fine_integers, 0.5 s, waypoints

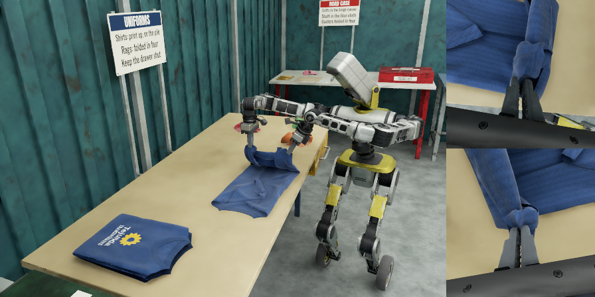R 415 -428 968, 0 1 -100, 99 13 0, 4. L 390 -227 963, 7 -48 -87, -99 -13 0, 6. Base. Camera 1817 467 1620, -74 -56 -37, -59 81 -5
41522,-42825,96766,-20726,-23553,-47,390,38970,-22736,96335,20764,-18189,5385,642,0,0,0

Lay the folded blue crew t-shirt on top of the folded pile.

41508,-42832,96764,-20728,-23551,-41,563,38932,-22772,96316,20758,-18188,5379,719,13887,4,9
